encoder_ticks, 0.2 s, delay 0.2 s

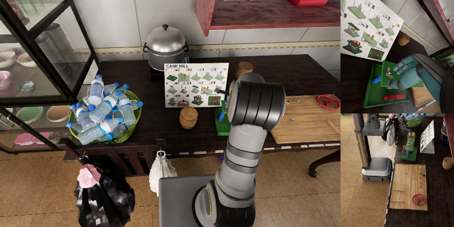R joints 5 24 -20 108 1 14 18, 519 -187 961, 3 6 -100, 79 -61 -1, 27, tips 13 19 104, 17 59 106, 3 59 105. Torso joints 578. Base. Camera 14 153 1543, 61 -4 -79, -7 -100 0
2100,2322,1825,3277,2059,2203,2253,27,13,19,104,17,59,106,3,59,105,578,0,0,2048

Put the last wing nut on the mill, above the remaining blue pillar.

2197,2307,1921,3282,2087,2197,2149,27,13,20,104,17,59,106,3,58,105,578,0,0,2048
